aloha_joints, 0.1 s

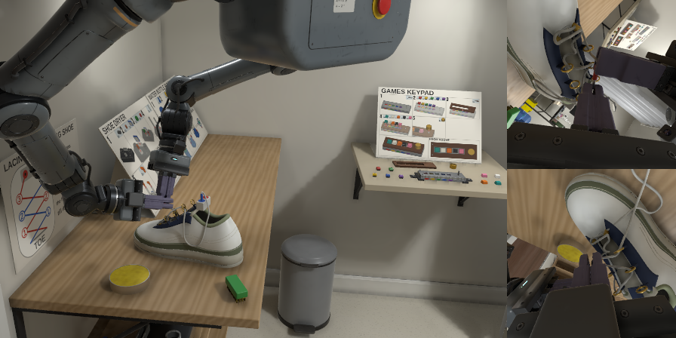R joints 54 9 -87 60 -62 0 145, 408 51 129, -27 41 -87, -26 -90 -35, 5. L joints 42 36 -93 68 -27 49 -48, 366 68 142, -19 -94 -29, 36 -34 87, 2. Torso joints 645. Base. Camera -542 642 648, 68 -64 -36, -68 -73 3
[0.734, 0.634, -1.622, 1.194, -0.469, 0.859, -0.839, 0.02, 0.936, 0.156, -1.513, 1.052, -1.085, -0.004, 2.534, 0.05, 0.645, 0.000, 0.000, 0.000]

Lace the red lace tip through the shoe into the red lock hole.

[0.734, 0.634, -1.622, 1.194, -0.468, 0.859, -0.839, 0.13, 0.936, 0.156, -1.513, 1.052, -1.085, -0.004, 2.534, 0.03, 0.645, 0.000, 0.000, 0.000]
